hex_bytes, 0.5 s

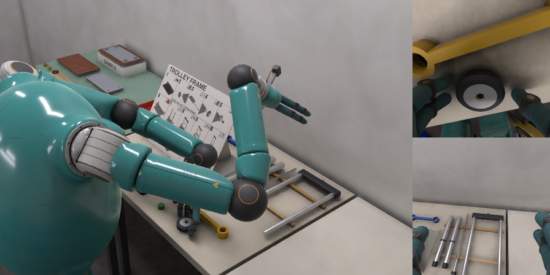R 205 682 1283, 52 64 57, 74 0 -68, 126, tips 0 -75 146, 12 74 147, -12 74 147. L -63 1043 1230, -24 97 -8, 28 -1 -96, 73, tips 0 46 145, 12 -44 146, -12 -45 147. Base. Camera 1823, 0 52 86, 100 1 0

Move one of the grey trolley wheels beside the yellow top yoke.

8008008008008008000008008008008008008008008008007C28087158008008005FD800800800800802803800800800800800800
